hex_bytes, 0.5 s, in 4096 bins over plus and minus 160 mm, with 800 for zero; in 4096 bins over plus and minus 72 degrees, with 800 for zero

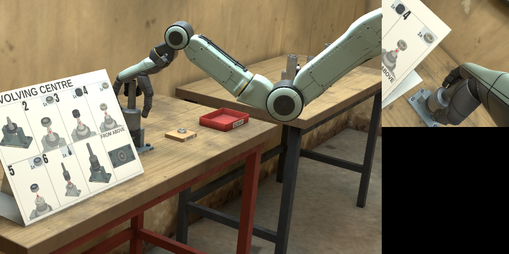R -133 548 1758, 0 100 -1, -95 0 31, 63, tips 20 15 149, 31 97 150, 8 97 150, -13 48 80. Camera 1500, 2 32 95, 100 -7 0

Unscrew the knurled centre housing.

8067FF7FF7FF7F8CBD88680083E8008027C07FF8007BF801800800800
